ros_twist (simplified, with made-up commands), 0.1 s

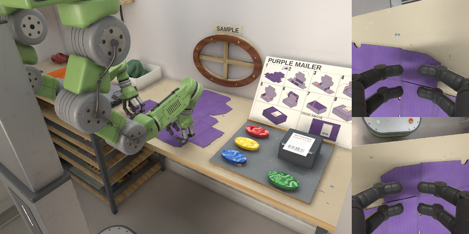R 416 -125 28, 3 33 -94, 9 94 34, 20, tips 19 -18 130, 18 18 130, -18 18 130, -18 -19 131. L 443 153 28, -4 -33 -94, 9 94 -33, 20, tips 19 18 131, 18 -18 130, -18 -18 130, -18 18 130. Base. Camera -288 -741 682, 65 56 -51, 63 -78 -7

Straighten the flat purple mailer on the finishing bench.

right_twist: {linear: {x: 0.001, y: 0.007, z: -0.062}, angular: {x: 0.00, y: 0.00, z: 0.00}}
right_gripper: {position: 0.021}
right_thumb: {thumb_x: 0.000, thumb_y: 0.000, thumb_z: 0.000}
right_index: {index_x: 0.000, index_y: 0.000, index_z: 0.000}
right_middle: {middle_x: 0.000, middle_y: 0.000, middle_z: 0.000}
right_ring: {ring_x: 0.000, ring_y: 0.000, ring_z: 0.000}
left_twist: {linear: {x: 0.003, y: -0.010, z: -0.063}, angular: {x: 0.00, y: 0.00, z: 0.00}}
left_gripper: {position: 0.021}
left_thumb: {thumb_x: 0.000, thumb_y: 0.000, thumb_z: 0.000}
left_index: {index_x: 0.000, index_y: 0.000, index_z: 0.000}
left_middle: {middle_x: 0.000, middle_y: 0.000, middle_z: 0.000}
left_ring: {ring_x: 0.000, ring_y: 0.000, ring_z: 0.000}
cmd_vel: {linear: {x: 0.000, y: 0.000}, angular: {z: 0.00}}
